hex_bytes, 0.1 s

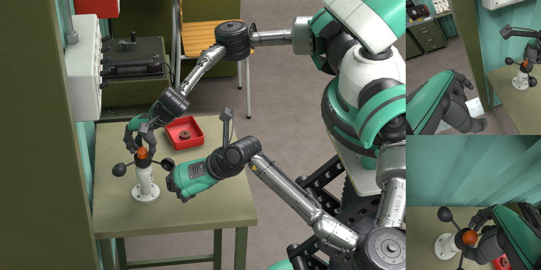R -167 1019 1233, 1 100 1, -83 0 55, 37, tips 15 20 124, 24 72 125, 7 73 126, -10 40 66, -21 40 59. L -34 928 996, -4 91 41, 99 -1 11, 44, tips 15 -6 124, 15 -87 126, 6 -44 74, -10 -40 66, -21 -40 59. Base. Camera 1176, 0 62 79, 100 0 0

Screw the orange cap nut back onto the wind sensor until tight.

8058018087F97F75699C4800800800800800800800800800800800800800800800800800800800800800880800800800800800800800800800800800800800800800800800800
